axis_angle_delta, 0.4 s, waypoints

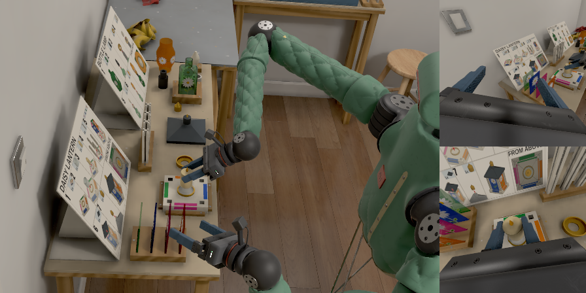R 709 -168 859, 81 -2 -58, -3 -100 0, 37. L 716 231 1038, 74 -67 -11, -64 -63 -43, 110. Camera 800 1238 2115, -10 -77 -63, -99 6 9

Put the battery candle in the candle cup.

right position: 0.0 -0.1 -1.0; rotation: 0.24 -0.97 -0.02 0.1; gripper: 3.1
left position: 0.0 0.0 0.0; rotation: -0.24 -0.97 0.02 0.1
